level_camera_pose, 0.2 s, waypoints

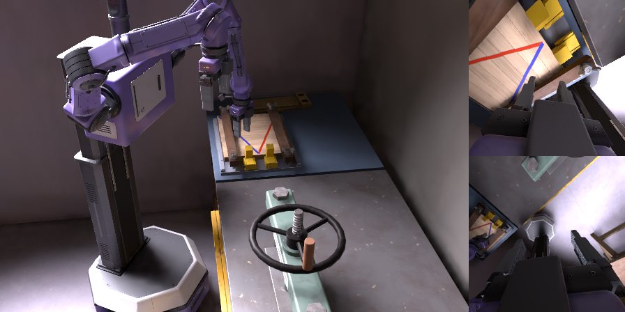R -58 648 1217, 0 100 0, -40 0 -92, 94. L 15 1064 1709, 0 100 -1, -65 -1 -76, 46. Base. Camera 1197, -1 57 82, 100 1 0
R485662554500600500460500408094 L504766677500600499435499424046 B500500500

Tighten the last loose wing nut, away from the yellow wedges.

L505765686501600500481500402046
